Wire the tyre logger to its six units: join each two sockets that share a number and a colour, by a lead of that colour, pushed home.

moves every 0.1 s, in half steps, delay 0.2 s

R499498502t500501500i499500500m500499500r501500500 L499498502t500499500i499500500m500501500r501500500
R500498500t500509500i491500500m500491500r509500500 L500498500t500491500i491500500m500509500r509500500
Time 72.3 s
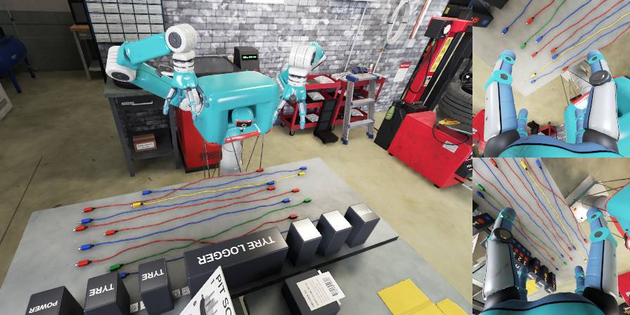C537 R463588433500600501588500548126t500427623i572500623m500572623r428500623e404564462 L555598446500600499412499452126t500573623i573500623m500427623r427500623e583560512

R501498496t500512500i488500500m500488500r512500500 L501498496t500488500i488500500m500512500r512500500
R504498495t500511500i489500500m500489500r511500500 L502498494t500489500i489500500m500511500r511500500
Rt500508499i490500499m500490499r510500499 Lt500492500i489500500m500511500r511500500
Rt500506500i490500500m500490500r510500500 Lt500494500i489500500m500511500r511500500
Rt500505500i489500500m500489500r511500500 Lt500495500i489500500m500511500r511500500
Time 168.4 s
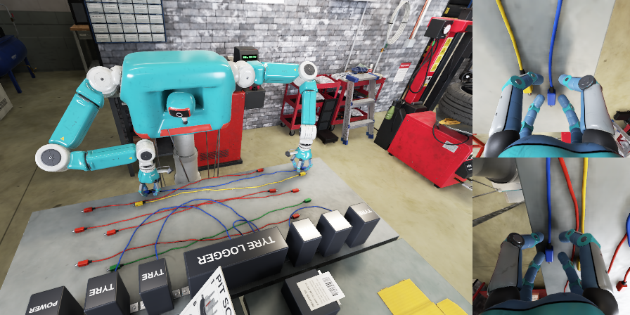C537 R417689432493600498451495413036t500475624i525500623m500525623r476500624e352631411 L595689486506600502412505547037t500525624i525500623m500475623r475500623e588586538

hold
hold
R499498502t500509500i491500500m500491500r509500500 Lt500491500i491500500m500508500r508500500
R499498502498498499500t500505499i496500499m500496499r505500499 L499498502500502500500t500488500i488500500m500512500r512500500
R499498502t500510496i487500495m500487495r514500494 Lt500493500i493500500m500507500r508500500
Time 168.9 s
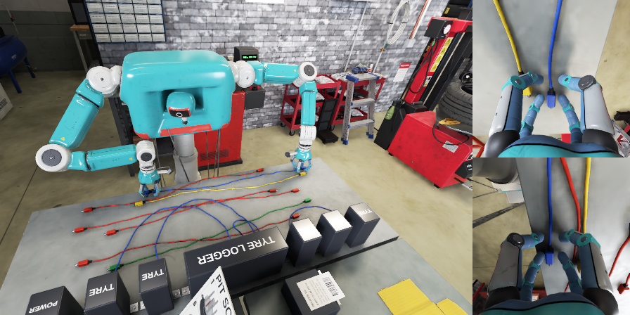C537 R417690433494600499452496413036t500476624i525500623m500525623r476500624e352632412 L595690486506600502412505547036t500524623i525500623m500475623r475500623e588586538

R499496502499498502500t500514493i480500490m500480490r521500489 Lt500493497i489500496m500510496r510500496
Rt500514493i480500490m500479490r521500489 L498496499t500490494i484500491m500516491r516500491
Rt500509496i486500493m500482491r518500491 Lt500487492i481500488m500521487r521500487
Ri490500495 L500496500i485500491m500521489r521500489
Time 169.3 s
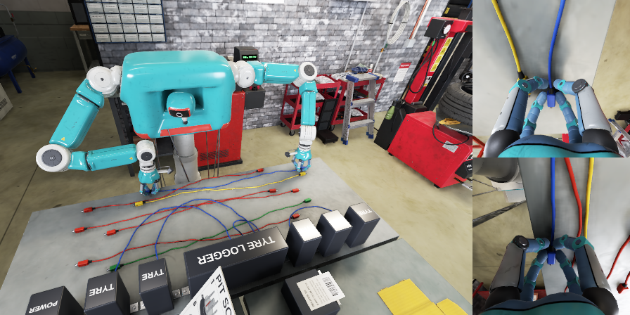C537 R417690433493600498453495412013t500489619i510500618m500516621r484500621e352632412 L595690486506600502412505548016t500513622i513500622m500484623r484500623e588586538

Rm500482490r519500490 Lt500491495
Rt500507497i489500494 Lm500520489
R501490496500496500500 L501490496500504500500
R506476485500488500500 L504476484500512500500
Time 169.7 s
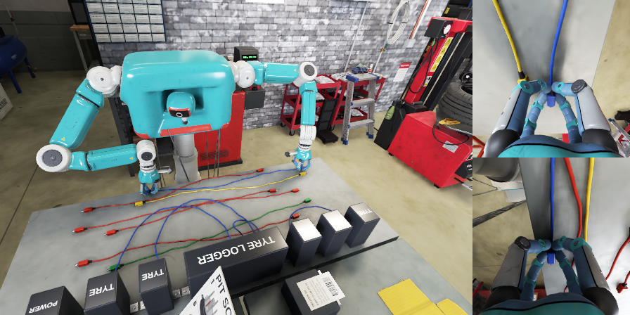C537 R417690433493600498453495412012t500490619i509500619m500516621r484500622e352632412 L595690486506600502412505548012t500510620i508500619m500485622r484500623e588586538

R516466474498478499500t500507496m500481490r520500489 L500466470501520498500
R531466469497468501500i488500493 L488466457501528498500
R546472468497462501500 L474474448501534498500
R554482469497462501500 L463482444501536498500
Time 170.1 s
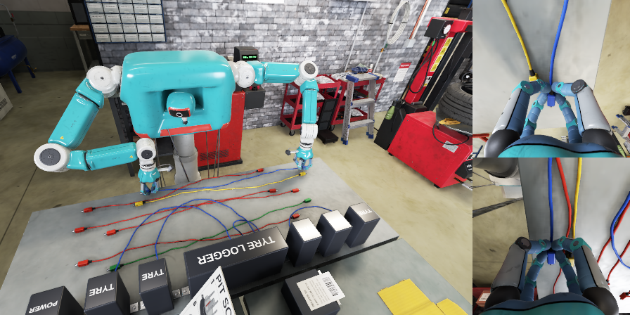C537 R419685429493600496463494407012t500490620i509500619m500516622r484500622e354629409 L595685482507600502418505557011t500510620i508500619m500485622r484500623e588584537

R558488470496462499500 L457488444499536497500
R560490471496462499500 L454492445498536499500
R562492472496460499500 L454492445500536500500t500495498i493500497m500514493r515500493
R561492473498460499500e556476476 L453492442501536498500
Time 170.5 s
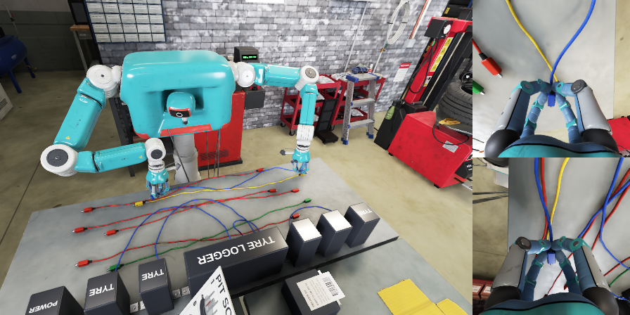C537 R431682422495600492491492401012t500490620i509500619m500515622r484500622e365626402 L587682469509600499436506577011t500510620i508500619m500485622r484500623e589589532

R560492471498462499500 L453492442499536497500i492500496
R560492471497462497500 L454492445499536497500m500515492
R559492473497462497500 L454492447498536499500t500494497m500515493r516500492
R559492473496462499500 L452492446498536499500
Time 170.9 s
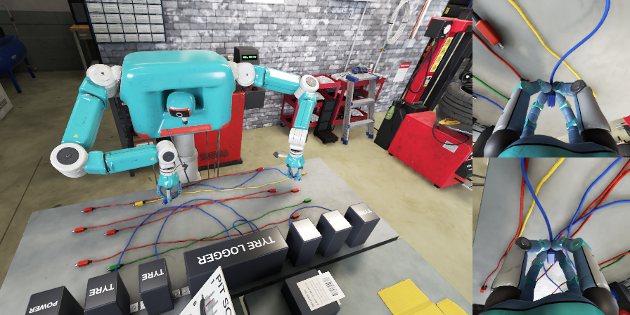C537 R445681415498599489520490403012t500490620i509500619m500515622r484500622e377621397 L577681457509600497459507591012t500510621i509500620m500485623r484500623e589597525

R560492471498462499500 L454492445499536497500
R560492471499462497500 L455494443499536497500
R560490471497462497500 L455492443498536499500
R559490473497460497500 L452492444498536499500i491500495
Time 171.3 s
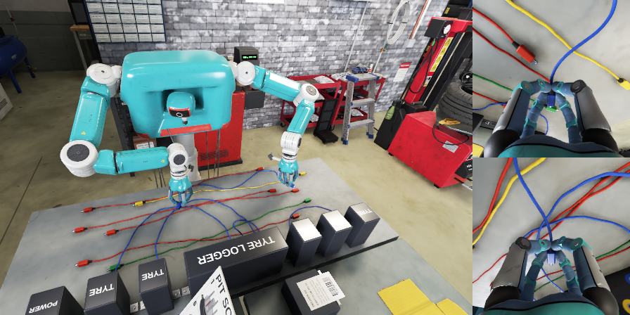C537 R458680409502599488547488412012t500490620i509500619m500515622r484500622e387617394 L567679445509599493485508599012t500510621i509500620m500485623r484500623e588604515

R559492473499460497500 L454492445498534499500
R560492471500462496500 L454492445498534499500
R560492471500462496500 L454492445498536499500
R559492473499462497500 L454492445498536499500
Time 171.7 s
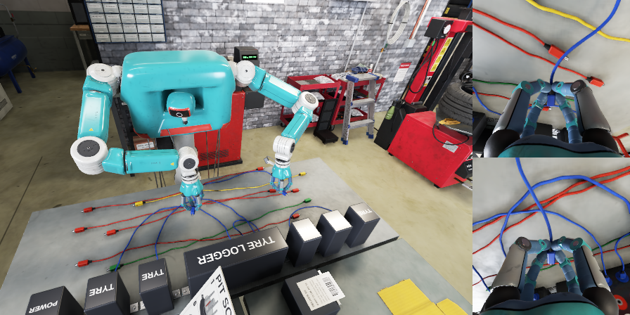C537 R471678403508599488570486430012t500490620i509500619m500515622r484500622e396613394 L557678432507599490512509599012t500510621i509500620m500485623r484500623e586610503

R554492475497466497500 L459492451498532499500
R541492481499472497500 L469492463498524499500
R523494489499482497500 L480494478498516499500
R510496497 L490496492
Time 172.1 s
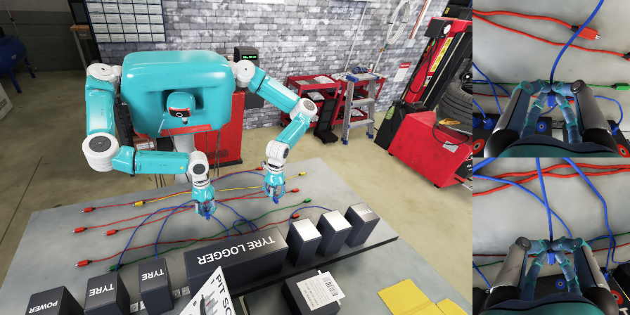C537 R483677397513599490585483450012t500490620i509500619m500515622r484500622e405610394 L548677420505599488536510593012t500510621i509500620m500485623r484500623e582613491

hold
R499498502
hold
B503500500
B514500500
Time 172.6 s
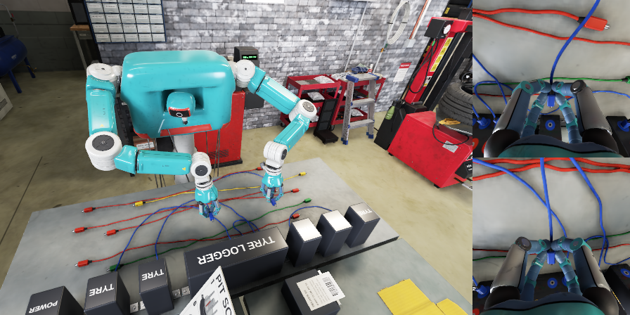C537 R485677396515598490587483455012t500490620i509500619m500515622r484500622e408609395 L546677418505599487541510591012t500510621i509500620m500485623r484500623e581613488

B526500500
B530500500
B524500501
hold
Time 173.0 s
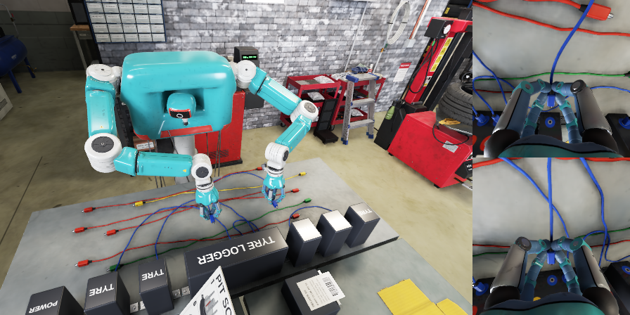C537 R487677391515598490587482455012t500490620i509500619m500515622r484500622e410609389 L548677414505599486540511591012t500510621i509500620m500485623r484500623e583613482

hold
hold
L501498498
hold
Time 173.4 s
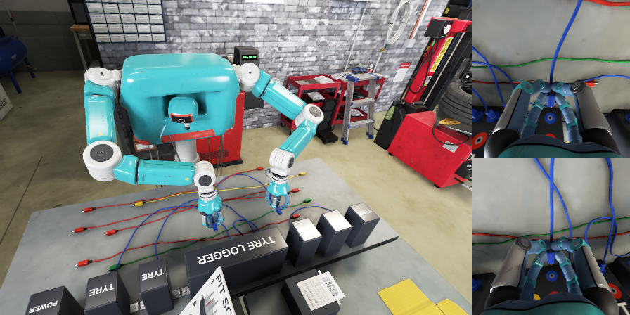C537 R489677385515598490587482455012t500490620i509500619m500515622r484500622e412609384 L550677408505599487540510591012t500510621i509500620m500485623r484500623e585613477

hold
hold
R504508489 L504508489
R509522469 L509522469
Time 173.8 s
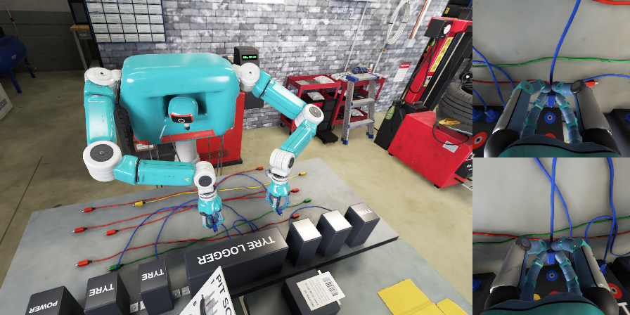C537 R490677384514598490587483455012t500490620i509500619m500515622r484500622e412609384 L551677407505599487540510591012t500510621i509500620m500485623r484500623e585613477

R513526460 L513526460
R515522461 L515522461
R512512468500500500500 L511512466
R510504474 L508504473
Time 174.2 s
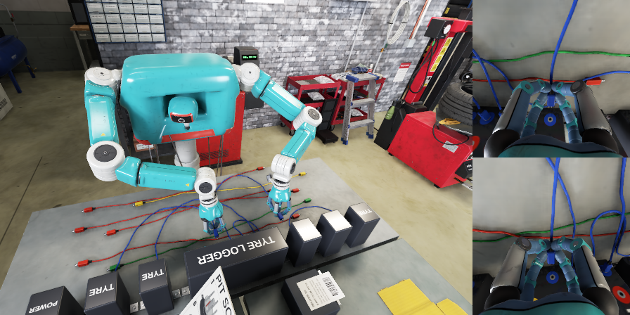C537 R491681379514598490588483455012t500490620i509500619m500515622r484500622e414610385 L552681402505599487540510591012t500510621i509500620m500485623r484500623e583615473

R507498481 L507500481
R505498487 L505498487
R503496492 L503496492
R501496496 L501496496
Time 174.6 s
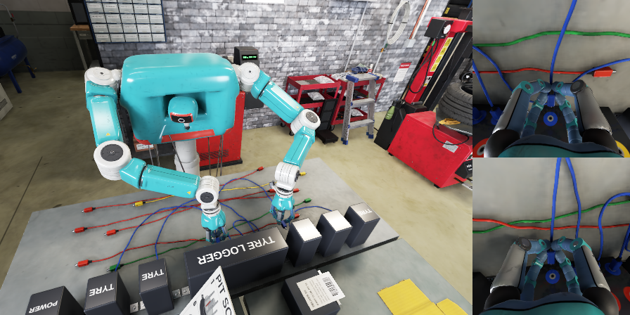C537 R494683373514599490588483455012t500490620i509500619m500515622r484500622e417611387 L555683396505599487540510591012t500510621i509500620m500485623r484500623e580616469

L501496498
hold
hold
hold
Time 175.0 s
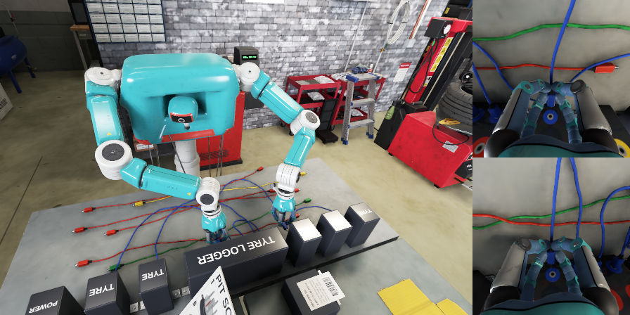C537 R494683371514598490588483455012t500490620i509500619m500515622r484500622e418611387 L555683394505599487540510591012t500510621i509500620m500485623r484500623e579616468

R503498491502498501500 L503498491
R508498479 L508498479
R510498474502498501500 L507498475
R510498474502498501500 L507498475501500498500
